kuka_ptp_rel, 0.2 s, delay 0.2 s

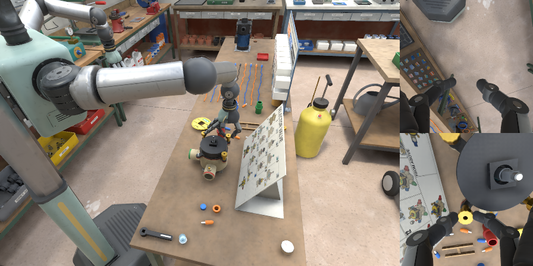R joints 98 48 -121 79 -66 10 6, 573 -399 158, -1 0 -100, -43 90 0, 21, tips 0 -21 144, 23 100 131, 0 17 146, -23 99 131. L joints 121 56 -123 120 -76 11 61, 455 302 285, 0 1 -100, -1 100 1, 32, tips 0 26 145, 23 -103 129, 0 -24 147, -23 -100 131. Torso joints 824. Base. Camera -65 -874 857, 52 55 -65, 69 -72 -5

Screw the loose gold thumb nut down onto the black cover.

R: PTP_REL {A1 -2.15, A2 0.05, A3 2.86, A4 -1.50, A5 -1.20, A6 -0.64, A7 24.23}
R: GRIP(4.6)
R: SET_index({index_x 0.0, index_y -2.6, index_z 1.9})
R: SET_middle({middle_x 0.0, middle_y -0.5, middle_z -0.7})
R: SET_ring({ring_x 0.0, ring_y -4.2, ring_z 2.8})
L: PTP_REL {A1 -0.40, A2 -0.04, A3 -0.13, A4 -0.07, A5 0.30, A6 -0.38, A7 -0.01}
L: GRIP(32.4)
SET_torso({t1 3.1})
